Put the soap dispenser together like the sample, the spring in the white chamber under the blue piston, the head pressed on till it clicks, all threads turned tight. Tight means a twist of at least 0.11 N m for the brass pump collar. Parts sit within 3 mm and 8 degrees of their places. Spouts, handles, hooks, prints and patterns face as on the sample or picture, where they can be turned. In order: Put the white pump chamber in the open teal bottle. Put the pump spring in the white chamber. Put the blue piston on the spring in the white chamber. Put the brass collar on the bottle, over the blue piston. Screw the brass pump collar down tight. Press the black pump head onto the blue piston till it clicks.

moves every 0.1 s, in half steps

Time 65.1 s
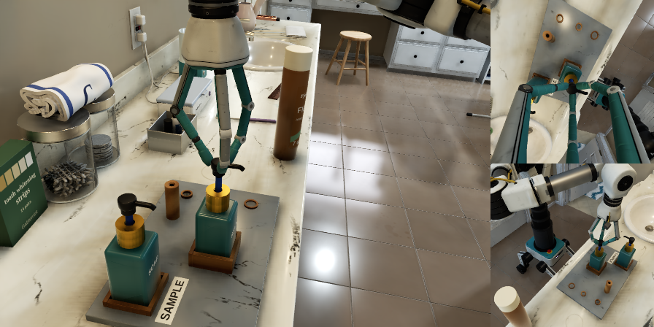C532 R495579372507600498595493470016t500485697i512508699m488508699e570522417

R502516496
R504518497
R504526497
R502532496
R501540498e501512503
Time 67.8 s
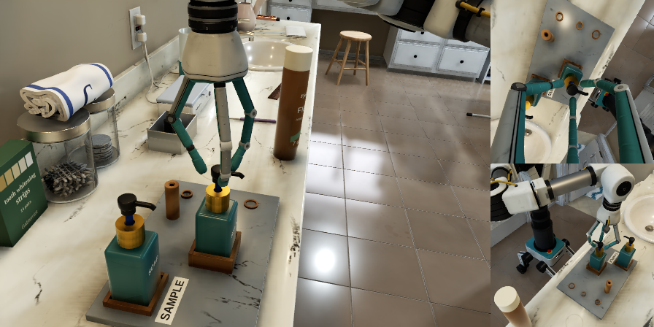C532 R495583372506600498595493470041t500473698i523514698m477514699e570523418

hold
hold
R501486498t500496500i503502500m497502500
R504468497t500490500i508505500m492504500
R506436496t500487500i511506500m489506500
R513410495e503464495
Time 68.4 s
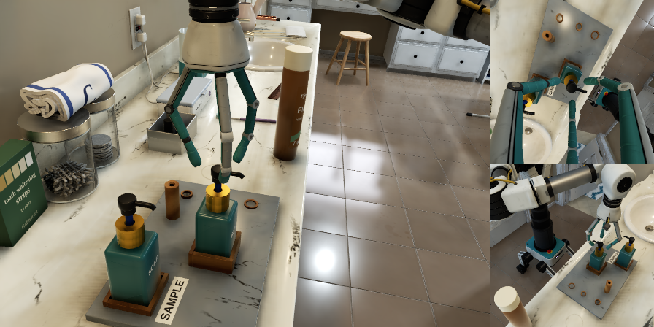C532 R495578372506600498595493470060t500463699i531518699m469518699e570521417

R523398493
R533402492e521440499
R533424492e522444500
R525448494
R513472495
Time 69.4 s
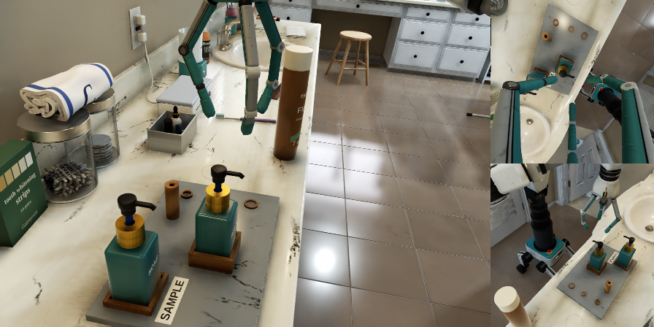C532 R501559371506600498595493470069t500459699i535520699m465521699e574509417

hold
hold
hold
hold
hold
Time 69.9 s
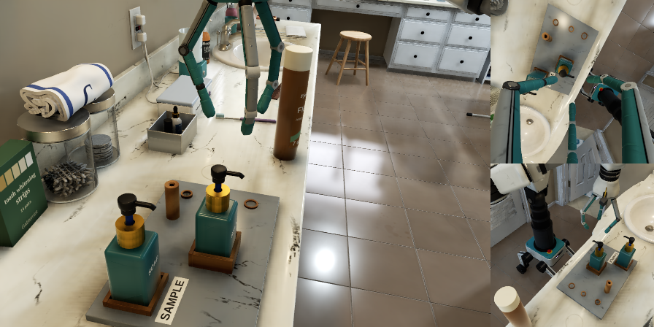C532 R501559371506600498595493470069t500459699i535520699m465521699e574509417

hold
hold
hold
hold
hold
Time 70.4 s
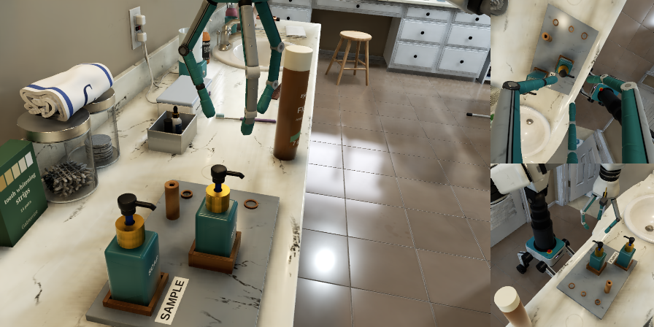C532 R501559371506600498595493470069t500459699i535520699m465521699e574509417

done
